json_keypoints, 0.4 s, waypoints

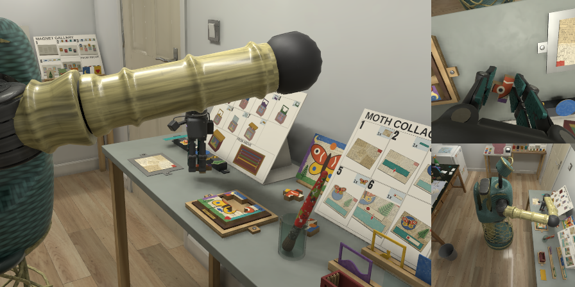R 625 15 861, 0 0 -100, 49 87 0, 38. Camera -67 -1032 1355, 56 76 -33, 81 -59 1
{"arm": {"points": [625.3, 14.8, 980.9, 610.9, -10.6, 860.9, 639.6, 40.2, 860.9]}}

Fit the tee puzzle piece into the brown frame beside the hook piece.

{"arm": {"points": [620.3, -25.3, 995.7, 617.4, -51.2, 875.6, 623.4, 1.0, 875.7]}}
